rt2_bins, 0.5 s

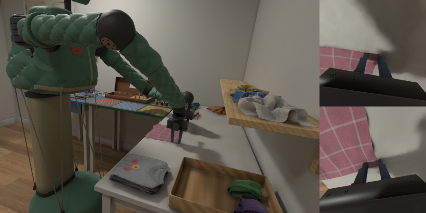R 768 23 793, 0 0 -100, 100 -1 0, 31. L 770 240 793, 0 0 -100, 100 -4 0, 31. Base. Camera 931 -849 1213, -29 92 -25, 94 32 8

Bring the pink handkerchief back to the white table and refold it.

0 122 128 128 128 128 128 222 122 129 128 130 127 128 221 128 128 128
